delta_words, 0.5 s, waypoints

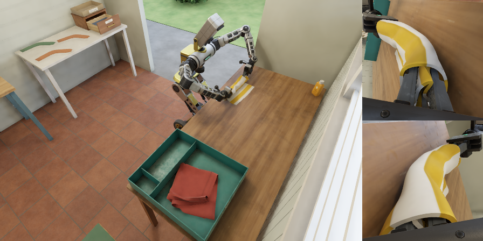R 350 1133 1329, 55 40 73, 37 -90 22, 12. L 475 1133 1494, -55 41 -73, 13 90 41, 17. Base. Camera 1180, -4 74 67, 100 5 0

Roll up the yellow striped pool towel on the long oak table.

R right 0 tipaway 0 close 5 L right 6 up 2 away 8 tipnear 1 cw 1 tipright 2 B500500500
